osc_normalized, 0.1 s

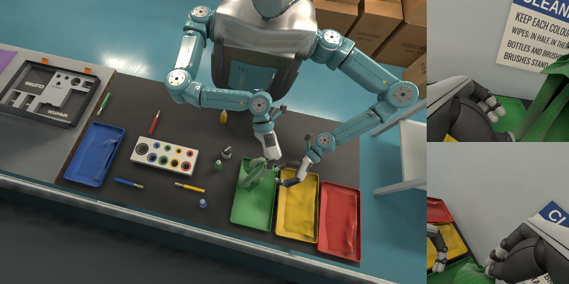R 531 126 263, 21 14 -97, 87 43 25, 0, tips 15 40 125, 22 50 125, 3 47 126. L 520 197 122, 20 -82 -54, -97 -22 -3, 28, tips 15 -26 124, 21 -68 126, 4 -69 126. Base. Camera 805 -18 1003, -38 -8 -92, -24 97 2

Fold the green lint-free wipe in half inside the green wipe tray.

[0.000, 0.000, 0.000, 0.000, 0.000, 0.000, 1.00, 0.000, 0.000, 0.000, 0.000, 0.000, 0.000, 0.000, 0.000, 0.000, -0.002, -0.005, 0.000, -0.003, 0.011, 0.008, 0.41, 0.000, 0.000, 0.000, 0.000, 0.000, 0.000, 0.000, 0.000, 0.000, 0.000, 0.000, 0.000]
